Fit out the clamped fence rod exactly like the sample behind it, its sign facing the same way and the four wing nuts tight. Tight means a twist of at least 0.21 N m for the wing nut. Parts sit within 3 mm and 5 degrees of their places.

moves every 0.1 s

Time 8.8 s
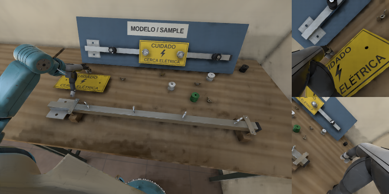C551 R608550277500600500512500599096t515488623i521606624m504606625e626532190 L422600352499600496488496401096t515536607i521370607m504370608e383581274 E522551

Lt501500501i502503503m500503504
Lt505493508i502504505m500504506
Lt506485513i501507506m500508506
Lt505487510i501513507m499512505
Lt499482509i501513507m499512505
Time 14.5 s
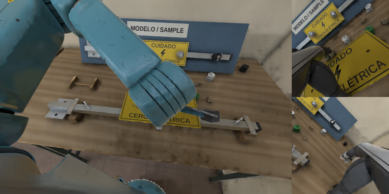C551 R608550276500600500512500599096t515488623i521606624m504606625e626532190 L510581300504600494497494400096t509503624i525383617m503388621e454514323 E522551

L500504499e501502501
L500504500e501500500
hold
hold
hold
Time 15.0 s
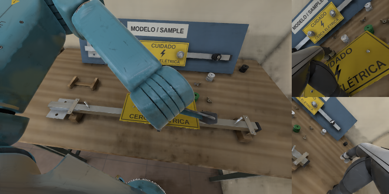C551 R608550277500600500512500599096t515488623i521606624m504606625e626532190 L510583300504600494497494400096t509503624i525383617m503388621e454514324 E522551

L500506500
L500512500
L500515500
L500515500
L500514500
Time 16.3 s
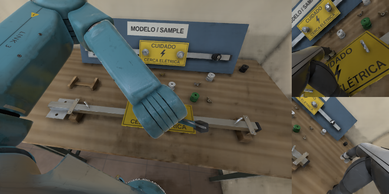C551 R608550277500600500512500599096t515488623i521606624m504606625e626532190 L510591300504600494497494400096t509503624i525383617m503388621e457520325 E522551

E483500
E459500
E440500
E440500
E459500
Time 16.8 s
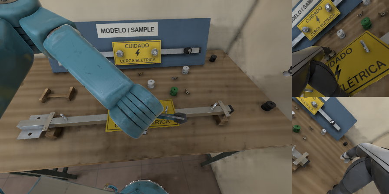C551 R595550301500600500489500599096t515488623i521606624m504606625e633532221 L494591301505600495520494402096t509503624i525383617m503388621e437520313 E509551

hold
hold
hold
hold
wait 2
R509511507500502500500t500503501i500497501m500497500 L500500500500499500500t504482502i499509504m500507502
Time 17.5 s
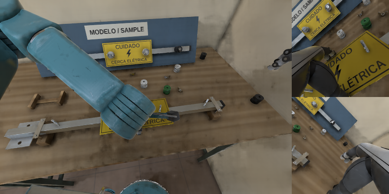C551 R592550305500600500485500599096t515488623i521606624m504606625e633532227 L491591301505600495524494403096t509503624i525383617m503388621e433520310 E506551

R518523515500505500500t500508501i500492501m500491500 L500500500500498500500t501495501i500503501m500502501
R527535524500508500500t500511501i500489501m500488500 L500499500500499500500t499500500i500499500m500499500
R533542529500509500500t500512500i500488500m500488500 L500496501500501500500t499501500i500499499m500499499
R536547531501510500500t500511500i500489500m500488500 L496485505t500501500i500498498m500499498
R536547531501511500500t500512500i500489500m500488500 L490473512500502500500t500501500i500498498m500498498
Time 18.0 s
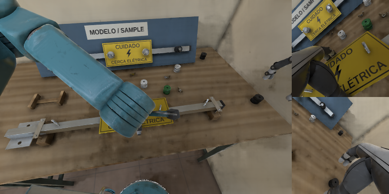C551 R606568317500600499498501600073t515502624i521590625m504591625e633535227 L491589302505600495524494403096t509508624i525382616m504386620e432519309 E506551

R533545529501510500500t500513500i500488500m500488500 L478468527500506500500t501505498i499493494m500493495
R528541525500509499500t500506500i500498500m500499500 L467470541501511501500t503514494i498491493m500486491
R518532516501506499500t501518498i500490499m500495499 L460473548501513501500t504522489i497492494m500486490
R509522508t500502500i500497500m500496500 L459475549501513501500t502520489e436501470
R504512503t500506499i500494499 L456475547502513501500t502512492i498497499m501497498e443504467
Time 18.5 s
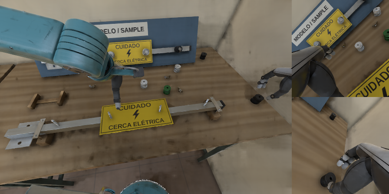C551 R618587327500600500511500599043t516520624i521577625m504580625e633537233 L475574322504600495507495400096t512528615i522372608m503371609e401515298 E506551

Rt499495500i500501500 L453474541502514501500t502505495i499499499m501501501e451505465
Rt500497500 L446474524502515501500m500503503
L441473505502515501500t502501499
L439473490502514501500t501500500m500502502
L440475482502514501500i500501502
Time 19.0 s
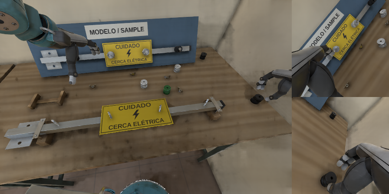C551 R618588328500600500511500599047t515516624i521578625m504578625e633538233 L446560331502600498482498402096t515533610i521371607m504373611e375521275 E506551

L444478481502513501500i500503503
L450480483501511501500i500503503
L463485487500508502500
L476490492500505501500i500501501
L488495496
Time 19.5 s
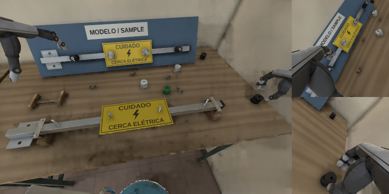C551 R618588328500600500511500599047t515516624i521578625m504578625e633538233 L423550324501600500465501406096t515533610i521374610m504374612e365531255 E506551

L496499499499501501500
hold
hold
hold
R499509500499502500500
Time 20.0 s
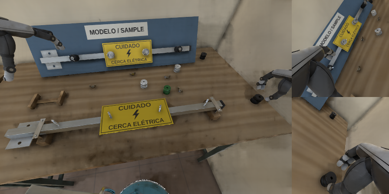C551 R618588328500600500511500599047t515516624i521578625m504578625e633538233 L422550323500600500464500407096t515533610i521374610m504374612e365531255 E506551

R499519500499504500500
R500522500
R500518499
R500511499
hold
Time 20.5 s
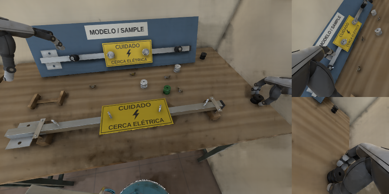C551 R618596328500600499514501599047t515516624i521578625m504578625e633539234 L422550323500600500464500407096t515533610i521374610m504374612e365531255 E506551

hold
hold
Rt500505500i500495500m500494500
Rt500511500i500489500m500489500
Rt500511500i500489500m500488500
Rt500509500i500496500m500495500
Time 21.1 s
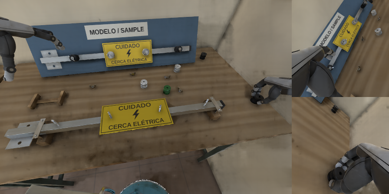C551 R618597328500600499514501599027t515525624i521568625m504567626e633539234 L422550323500600500464500407096t515533610i521374610m504374612e365531255 E506551

Rt500502500i500496500m500496500
Rt500503499i500497499m500498499
Rt501513496i500489497m500494497
Rt502524492i499485495m500491496
Rt502526491i499484495
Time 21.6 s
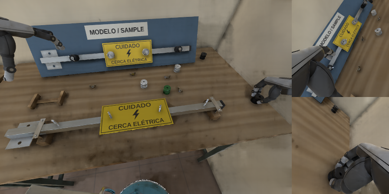C551 R618597328500600499514501599023t516527623i521565625m504566625e633539234 L422550323500600500464500407096t515533610i521374610m504374612e365531255 E506551

Rt502526491i499484495m500490497
Ri499483495
Rm501490497
Rt502524492i499484495
R499498500t502521493i500486495m501492497
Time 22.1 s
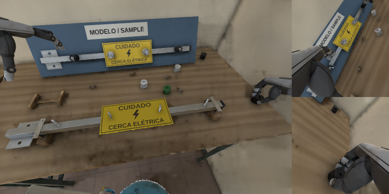C551 R618597328500600499514501599023t515527624i521565625m504566625e633539234 L422550323500600500464500407096t515533610i521374610m504374612e365531255 E506551

R495487499t502520494i500488496
R487475497500499500500t502518495i500489497m500493498
R469470493500490500500t501517495i499490497
R452472489500481500500
R442475487500477500500t501516496i499490497m501494498e500492505
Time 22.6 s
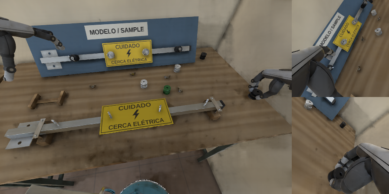C551 R603584324500600500497500600023t515527624i521565625m504566625e633537233 L422550323500600500464500407096t515533610i521374610m504374612e365531255 E506551

R439477486500477500500
R438478486499477501500m501493497
R437480485499477501500
R438479486499477500500
R439480486499477500500
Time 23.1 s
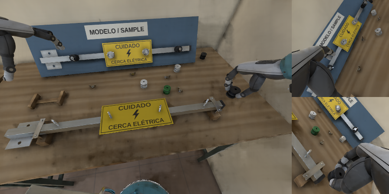C551 R574574318501600500461501592024t515527624i521565625m504565625e631533241 L422550323500600500464499407096t515533610i521374610m504374612e365531255 E506551

R444484487500478501500e490486528
R452490489500480501500e490488525
R468499492500488501500
R482508496499495501500
R493508499
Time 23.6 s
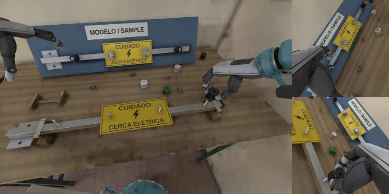C551 R553572313500600499437501578024t515527624i521565625m504565625e627530253 L422551324500600499464499407096t515533610i521374610m504374612e365531255 E506551

hold
hold
hold
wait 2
R501500500
hold
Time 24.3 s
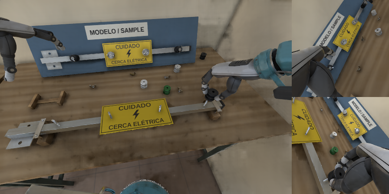C551 R553572313500600499437501578024t515527624i521565625m504565625e627530253 L422550324500600500464500407096t515533610i521374610m504374612e365531255 E506551

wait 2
R500501500
R499502499501500500500
R499503499
hold
R500503500t502517495m500494498
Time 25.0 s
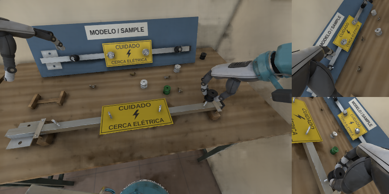C551 R552573313500600500437500578024t515527624i521565625m504565625e627531253 L422550324500600500464500407096t515533610i521374610m504374612e365531255 E506551

R500504500
R500506500
R500508500
R500511500t502518495
R500514500i500489497
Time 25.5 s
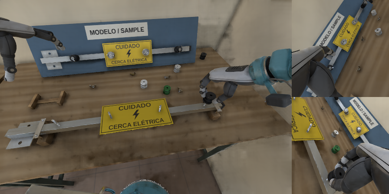C551 R552577313500600500437500578023t515527624i521565625m504566625e627532253 L422550324500600500464500407096t515533610i521374610m504374612e365531255 E506551

R500515500
R500514500
R500511500
R500508500
hold
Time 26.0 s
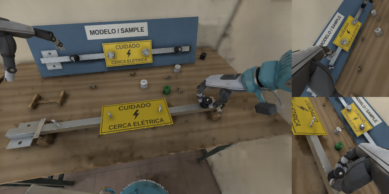C551 R552583313500600500437500578023t516527624i522565625m504566625e628535253 L422550324500600500464500407096t515533610i521374610m504374612e365531255 E506551

hold
hold
R500499500t501509498i499495499m500497499
R500498500t499500500i500499500m500499500
R500498500t500499500i500501500m500501500
R500497500t500499500i500501500m500502500
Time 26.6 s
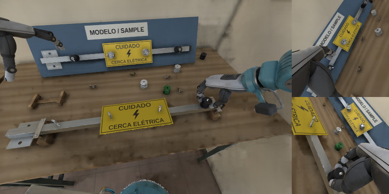C551 R552583313500600500437500578026t515525624i522566626m504566626e628534253 L422550324500600500464500407096t515533610i521374610m504374612e365531255 E506551

R500497500t500499500i500502500m500503500
R500495500t500498500i500503500m500503500
R498485501t500491500i500510500m500509500
R494472502501500501500i500510500m500509500
R485460504506497509500
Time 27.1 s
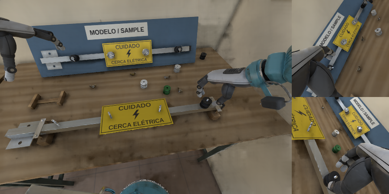C551 R551576313499600500437499578042t515518624i522575626m504575626e627532254 L422550324500600500464500407096t515533610i521374610m504374612e365531255 E506551

R477453507512495518500
R472450509515494523500e503497492
R469451510515493524500e500497498
R470456510514494522500
R474463509512495519500
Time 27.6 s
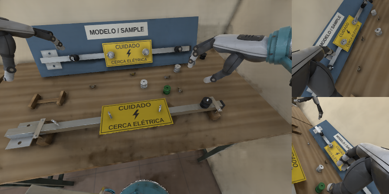C551 R536551318463590522437459566047t515516624i522578626m504578626e628530252 L422550323500600499464499407096t515533610i521374610m504374612e365531255 E506551

R481473507509496515500
R487482504506497510500
R493491502503498505500
hold
R500500500500500501500
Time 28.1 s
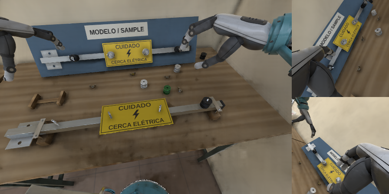C551 R529542321449581528442443558047t515516624i522578626m504578626e627531254 L422550323500600500464500407096t515533610i521374610m504374612e365531255 E506551

hold
hold
B502500505
B506501518
B511502536
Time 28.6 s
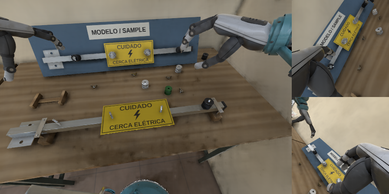C551 R529542321448581528442443559047t515516624i522578626m504578626e627531254 L422550323500600500464500407096t515533610i521374610m504374612e365531255 E506551

B516504550
B519505558
B519505559
B517504552
B512503538
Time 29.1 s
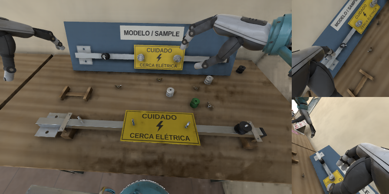C551 R529542320448581528442443559047t515516624i522578626m504578626e627531254 L422550323500600500464500407096t515533610i521374610m504374612e365531255 E506551

B506502520
hold
hold
hold
hold
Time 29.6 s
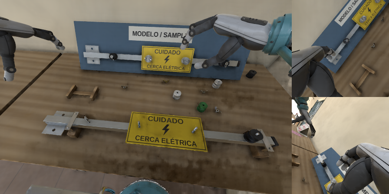C551 R529542320448581528442443559047t515516624i522578626m504578626e627531254 L422550323500600500464500407096t515533610i521374610m504374612e365531255 E506551

hold
hold
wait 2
R499499499498500502500
R498497497495500505500
R497495496491501509500
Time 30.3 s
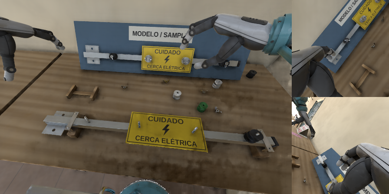C551 R529541320446580525444443560047t515516624i522578626m504578626e627532254 L422550323500600500464500407096t515533610i521374610m504374612e365531255 E506551

R496492495488502512500
R495489493484502516500
R495486492480502519500
R495483493477502522500
R496478494474502525500
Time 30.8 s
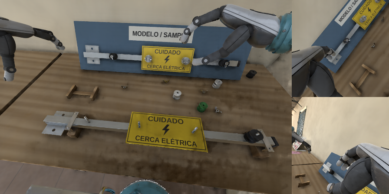C551 R525534316424565504463451579047t515516624i522578626m504578626e627533253 L422550323500600500464500407096t515533610i521374610m504374612e365531255 E506551

R498475495470502528500
R501471497467502531500
R505468501465503534500
R510466505462503536500
R515465509459502538500
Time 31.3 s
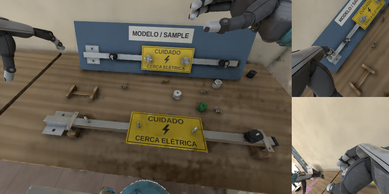C551 R526516314401508485484493598047t515516624i522578626m504578626e628536251 L422550323500600500464500407096t515533610i521374610m504374612e365531255 E506551

R520466514457501540500
R526468519456501541500
R532473524455500543500
R537479527453500545500
R540487530452499546500
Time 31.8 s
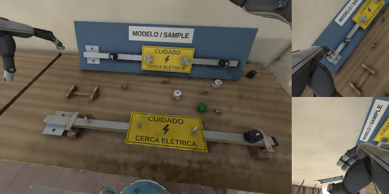C551 R542498326426434512466552578047t515516624i522578626m504578626e630539248 L422550323500600500464500407096t515533610i521374610m504374612e365531255 E506551

R541495530453498547500
R542504530453498548500
R541512528454498548500
R538520525455498548500e502504493
R534527521456498548500e502505493
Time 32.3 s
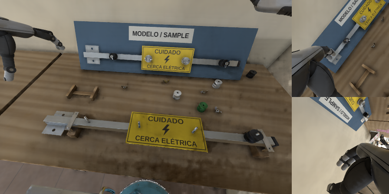C551 R566501343490433574415545529047t515516624i522578626m504578626e631540244 L422550323500600500464500407096t515533610i521374610m504374612e365531255 E506551

R529531516457497547500e501504494
R523532511459498547500e502503493
R516533505461498545500e501501494
R511532501463499543500e502501493
R507531497465499541500e501503494
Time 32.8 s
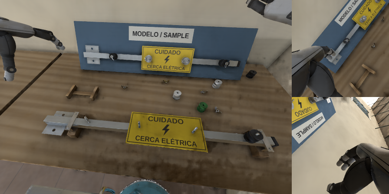C551 R578521349514506599404478515047t515516624i522578626m504578626e632541240 L422550323500600500464500407096t515533610i521374610m504374612e365531255 E506551

R503528494467499539500
R499523492469499536500
R497519490472499533500
R496516489475499529500
R495512489477499526500
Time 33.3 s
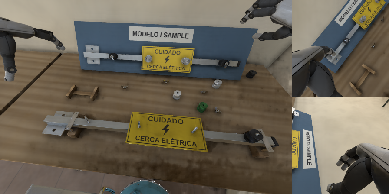C551 R577535344491559580432438538047t515516624i522578626m504578626e632542237 L422550324500600500464500407096t515533610i521374610m504374612e365531255 E506551

R494509490480499523500
R495506491483500519500
R496504492486500515500
R496503493490500512500
R497502495493499508500
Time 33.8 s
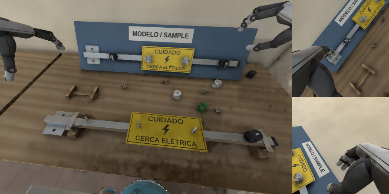C551 R573539339468573561454432557047t515516624i522578626m504578626e632542236 L422550324500600500464500407096t515533610i521374610m504374612e365531255 E506551

R498501498496499504500
hold
R500500500
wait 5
R499500499
hold
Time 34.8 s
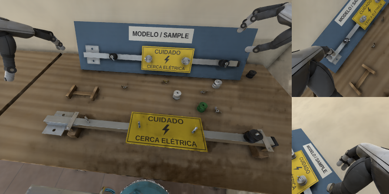C551 R573539338465574558455433559047t515516624i522578626m504578626e632542236 L422550324500600500464500407096t515533610i521374610m504374612e365531255 E506551

hold
R501502501499500499500
R503514503497499494500
R504530507493497487500
R507547511489495479500
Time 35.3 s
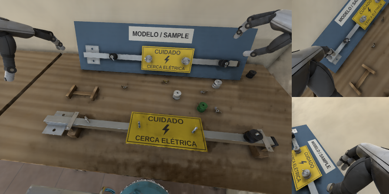C551 R574545339471579554449440561047t515516624i522578626m504578626e632543238 L422550324500600500464500407096t515533610i521374610m504374612e365531255 E506551

R509558514487493473500
R509564514487493470500
R509564513488493470500
R508557512490494472500
R507548511492495476500
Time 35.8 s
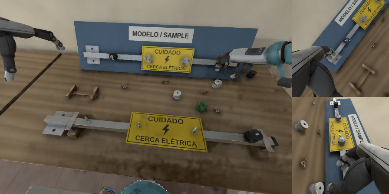C551 R580578345510594533422487561047t515516624i522578626m504578626e626549254 L422550323500600500464500407096t515533610i521374610m504374612e365531255 E506551

R505535508496497485500
R504524505
R503513503
hold
hold
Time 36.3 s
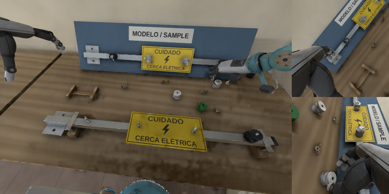C551 R582589348522593530419500559047t515516624i522578626m504578626e624552258 L422550324500600500464500407096t515533610i521374610m504374612e365531255 E506551

hold
R502508503500502500500
R504517506500504500500
R505520507
R504517506500501500500
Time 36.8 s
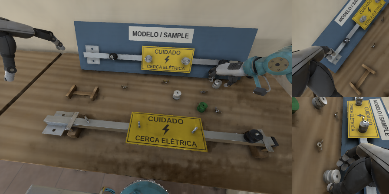C551 R583594349523593529421500562047t515516624i522578626m504578626e623554258 L422550323500600500464500407096t515533610i521374610m504374612e365531255 E506551

R502510503
hold
hold
Rt500504500i499497500m500496500
Rt500509500i499491500m500491500
Rt500512500i500488500m500487500
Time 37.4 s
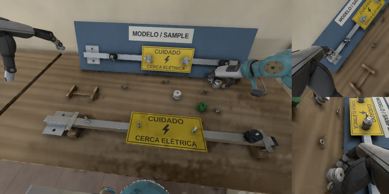C551 R584597350523593529422500562040t515519624i521575626m504574626e623555258 L422550324500600500464500407096t515533610i521374610m504374612e365531255 E506551

Rt500503500i500498500m500499500
Rt500511498i500493498m500496498
Rt500499500i500498500m500498500
Rt500510498i500491498m501493499
Rt502517495i499486496m501492498
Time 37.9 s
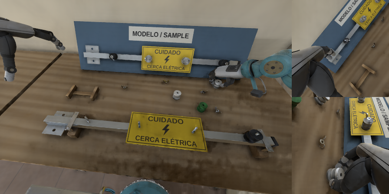C551 R584597350523593529422500562027t515526624i521568625m504568625e623555258 L422550324500600500464500407096t515533610i521374610m504374612e365531255 E506551

Rt502524492i499484495m501492497
Rm500492497
Rt502524492i499484495m500491497
Rt502524492
hold
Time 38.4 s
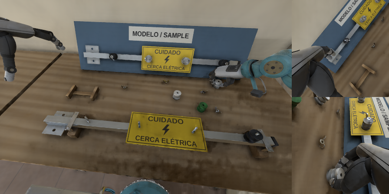C551 R584597350523593529422500562023t516527624i521565625m504566625e623555258 L422550324500600500464500407096t515533610i521374610m504374612e365531255 E506551

Rt502523493
R498494496t502521493i500486496m500492497
R493483490t502520494i500487496
R485475479500494500500t501518495i500488497m500493498
R475473466500481500500t501517495i500489497
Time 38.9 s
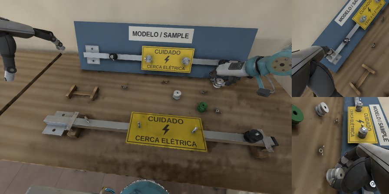C551 R579590344521593531418500557023t516527624i521565625m503566625e624553256 L422550323500600500464500407096t515533610i521374610m504374612e365531255 E506551

R470476455500472500500t501516496m501494498
R467479449500468500500t501515496i499490497e510488483
R465481447499467500500e508489486
R464481447499467500500i499491498
R464480448499467501500
